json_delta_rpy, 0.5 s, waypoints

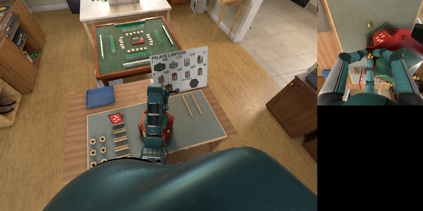R 435 -312 194, 1 0 -100, -62 78 0, 16, tips 0 -16 153, 15 9 152, -13 7 152. Base. Head -37 57. Camera 85 -41 894, 44 -33 -84, -60 -80 0

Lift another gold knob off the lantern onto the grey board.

{"arm": {"position": {"x": -0.7, "y": 0.0, "z": -2.6}, "rotation": {"roll": 0.1, "pitch": 0.2, "yaw": 0.0}, "grip": 0.07, "thumb": {"thumb_x": 0.0, "thumb_y": 26.0, "thumb_z": -14.7}, "index": {"index_x": -27.9, "index_y": -16.5, "index_z": -20.2}, "middle": {"middle_x": 27.0, "middle_y": -16.2, "middle_z": -20.1}}}
